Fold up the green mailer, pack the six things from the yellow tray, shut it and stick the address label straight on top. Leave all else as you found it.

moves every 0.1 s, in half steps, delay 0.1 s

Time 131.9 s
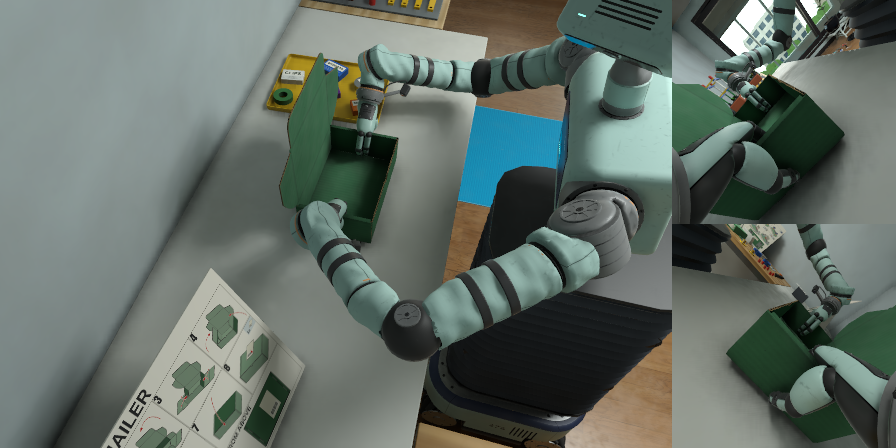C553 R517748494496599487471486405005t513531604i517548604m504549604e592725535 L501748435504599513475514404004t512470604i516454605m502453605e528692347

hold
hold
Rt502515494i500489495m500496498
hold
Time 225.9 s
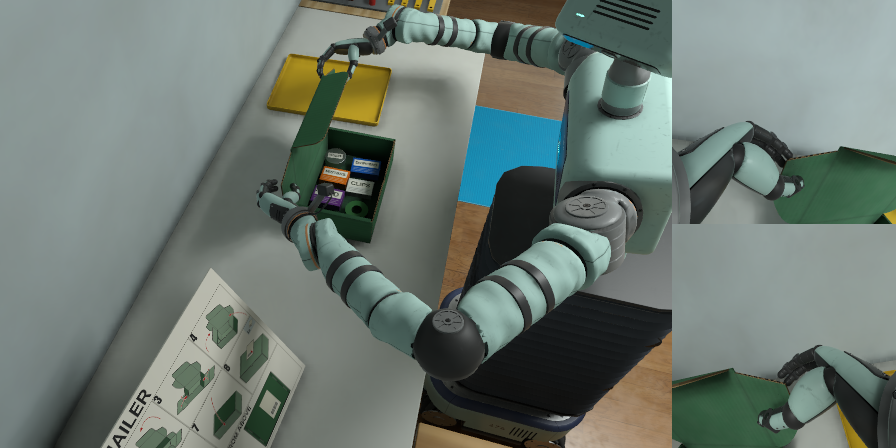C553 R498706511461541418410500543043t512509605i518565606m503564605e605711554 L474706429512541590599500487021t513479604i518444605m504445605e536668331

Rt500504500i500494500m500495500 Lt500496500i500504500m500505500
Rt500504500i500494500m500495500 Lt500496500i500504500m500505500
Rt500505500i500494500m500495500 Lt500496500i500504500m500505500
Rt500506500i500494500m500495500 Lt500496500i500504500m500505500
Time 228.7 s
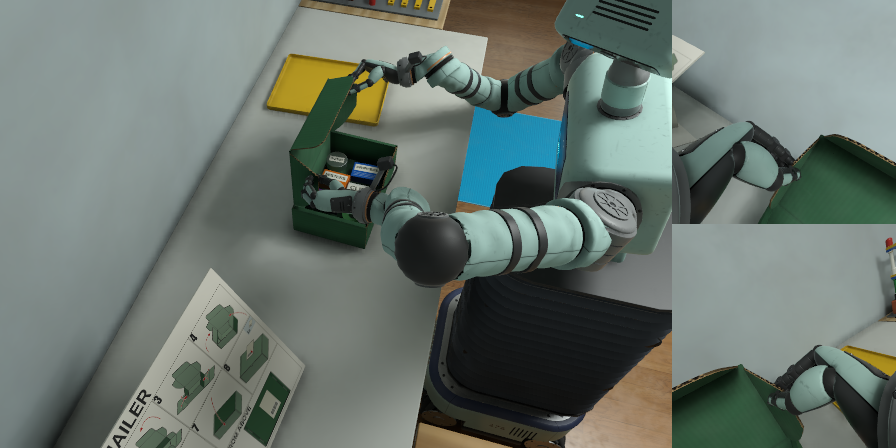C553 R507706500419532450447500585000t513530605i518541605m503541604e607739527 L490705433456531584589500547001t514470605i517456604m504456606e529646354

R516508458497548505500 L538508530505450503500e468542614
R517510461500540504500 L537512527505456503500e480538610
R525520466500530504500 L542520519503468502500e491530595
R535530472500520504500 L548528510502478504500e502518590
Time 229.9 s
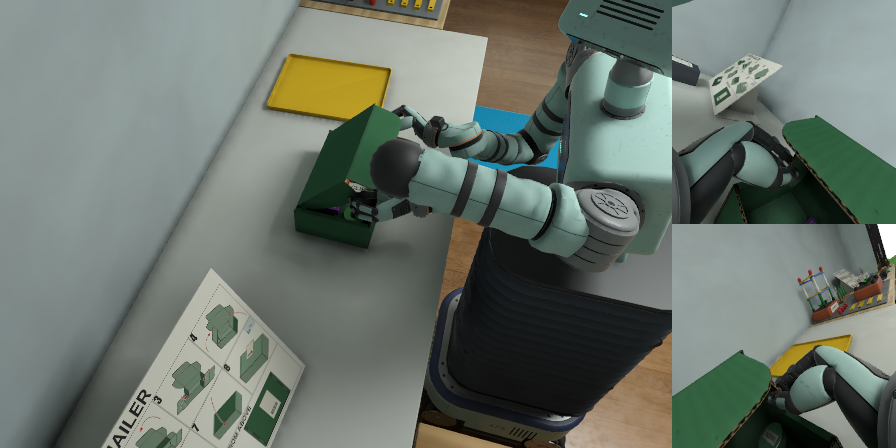C553 R524723489404525492491500600000t514531605i518542605m503542605e622751501 L510724435420525554556500583000t513468604i517454605m502458605e524661400

R507528500 L508522498
R506520501 L507514500
L504508500
R502506501
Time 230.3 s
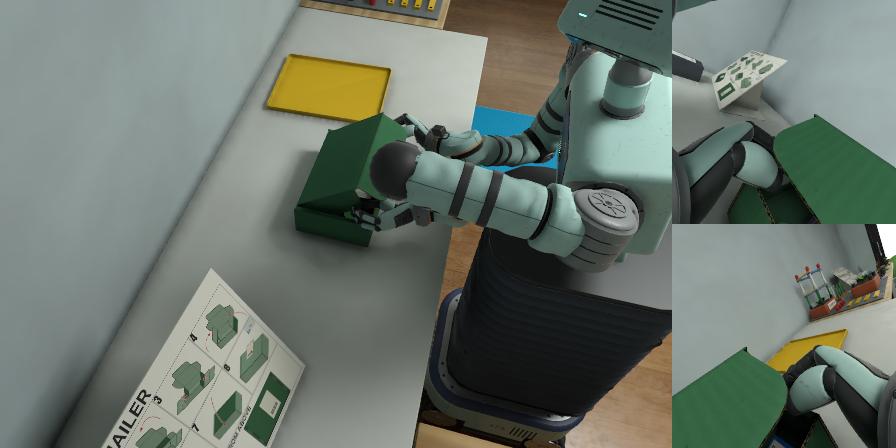C553 R525729489404525492492499600000t514530605i518542605m503542605e626751503 L512729434420525554556500583000t513468604i517455605m503458605e524666403

L501498503
Rt500518492
Rt500515495i499490496 Lt500488495i500507497m501505497
Rt500506499i500496499m500499500 Lt500495498i500503499m501502499
Rt500499500i500501500m500501500 Lt500501500i500499500m500499500
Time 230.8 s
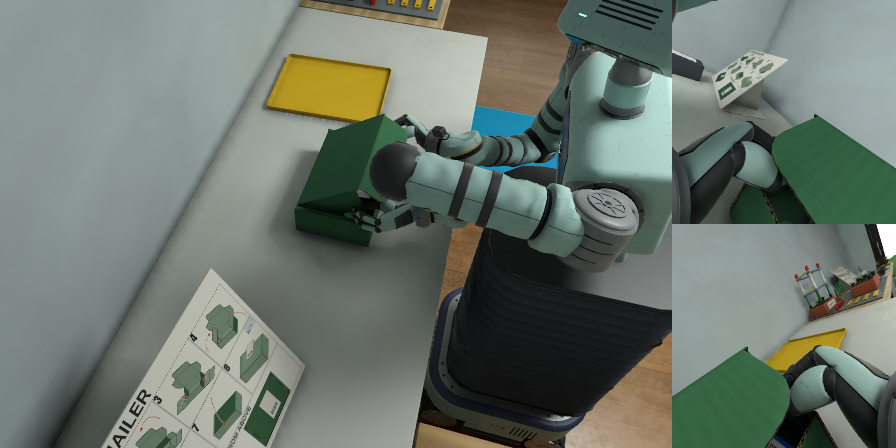C553 R526729489404525492492500600000t514530605i518542605m503542605e627751503 L512730434420526554556500583000t513468604i517455605m503458605e524666403

Ri500502501m500502500 Lt500501500m500498500
Rt500499500i499502501m500503500 Lt500501500i500498500m499498500
Rt500499500i500503501m500503500 Lt500502500i500498500m500497500
Rt499496499i499506500m500506500 Lt500505500i500495500m500494500
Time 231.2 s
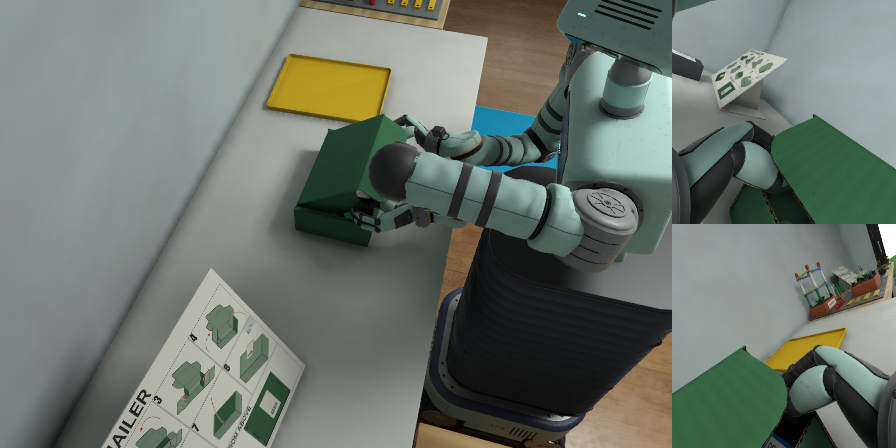C553 R525730489404526491491500600003t515528605i518543606m503544605e627751503 L511730435420526554556500583003t513470604i517453605m503456605e524666403

Rt499490499i500516499m500512500 Lt500510500i500488500m500486500
Rt498486499i500518498m500515500 Lt500515500i500482499m500485500
Rt499483499i500520498m500518500 Lt500513500i500485500m501484500
Rt499483500i500519499m500518500 Li500492500
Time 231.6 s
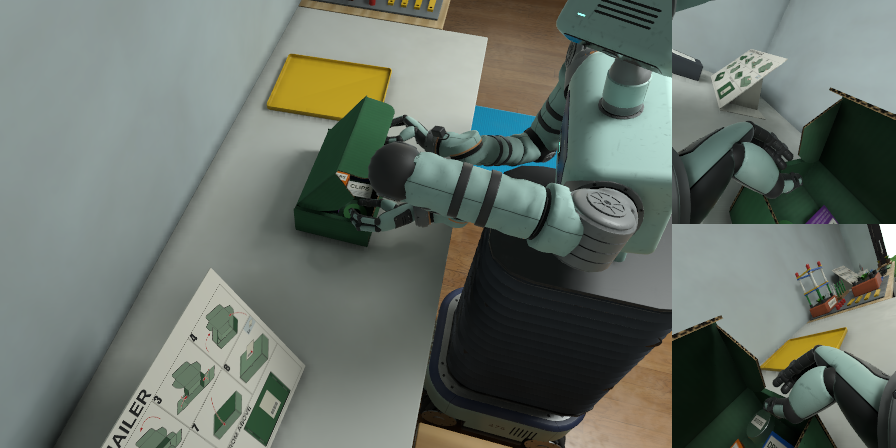C553 R525730489404526491491500600027t513517604i518558606m503557605e627751503 L511730435420526554556500583028t513481605i517439605m502442605e524666403

Rt500482500i500518500m500519500
Rt500484500i500515500m500517500
Rt500491500
Rt500497500
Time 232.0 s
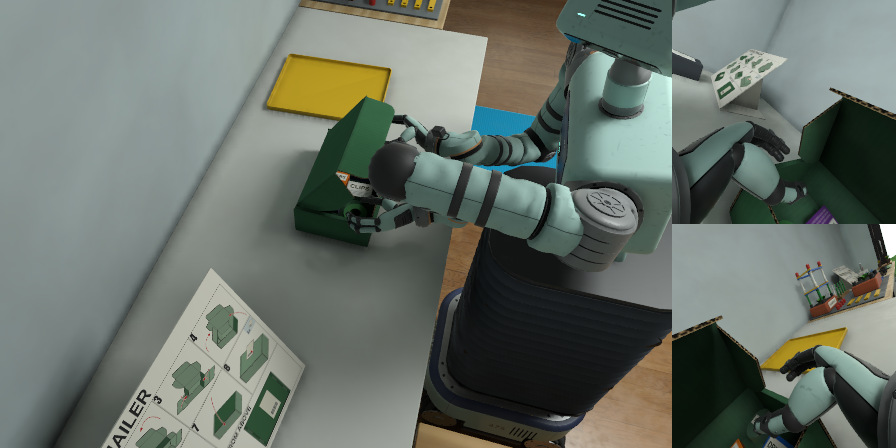C553 R525730489404526491491500600065t513499605i518577605m503576605e627751503 L511730435420526554556500583040t513487604i517434605m503435605e524666403

Rt500501500
R503496499 L504498498
R518494501 L514496488
R534492506 L526490473500502500500
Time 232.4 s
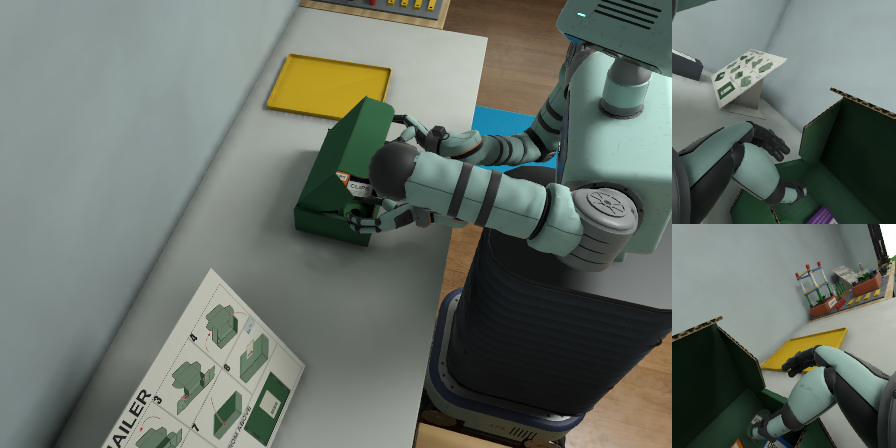C553 R527730489404526491491500600072t513497604i518581605m503582605e628751503 L513730434420526555556500583040t513487604i517434605m504434605e525665404

R532488531499494497500e542498512 L512484453497508498500
R521482557500486496500e544494524 L485478437493516496500
R502476562503474490500 L464474440492530490500e473468341
R482474557507460485500 L451474454488544488500e491476275
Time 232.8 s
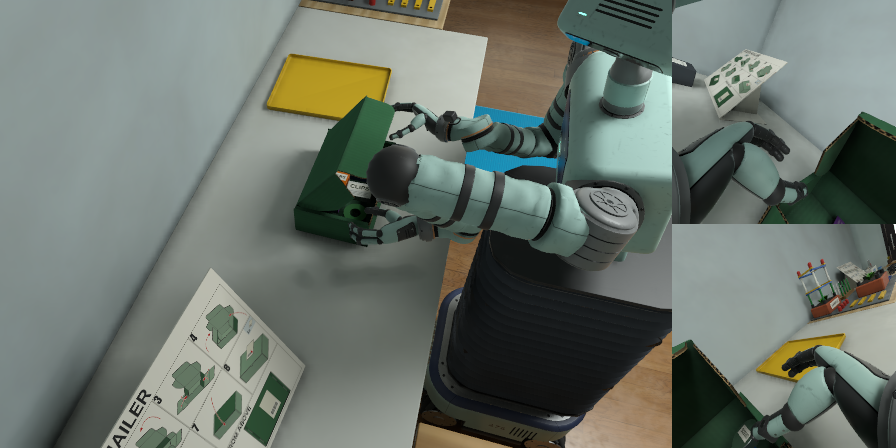C553 R531727499407530480479500598072t513497604i518582605m503582605e636749511 L511726423430532564567501574040t513487604i517434605m504434605e521659386

R474468550508454484500 L451474465484550488500e528482253
R476460544508452484500 L458472470482552491500e564480279
R480446530511452486500e468412623 L467474478480554495500e579480328
R483430513513452487500e460400609 L473476483478554498500e575472384
